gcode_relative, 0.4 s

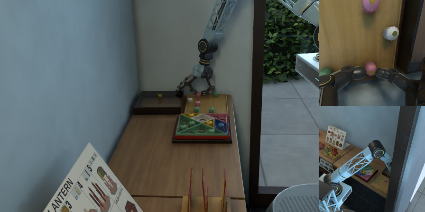R 596 -431 827, 21 -4 -98, 96 -17 21, 19, tips 0 -24 158, 30 116 164, 0 18 161, -30 115 164. Base. Camera 762 1536 1551, 3 -93 -37, -100 0 -6

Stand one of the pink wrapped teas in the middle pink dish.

G91 G1 X-3.1 Y25.8 Z41.0 A0.0 B0.0 C-3.8 S3.6
M100 (index) 0.0 -5.9 4.6
M100 (ring) 0.0 -6.2 4.5
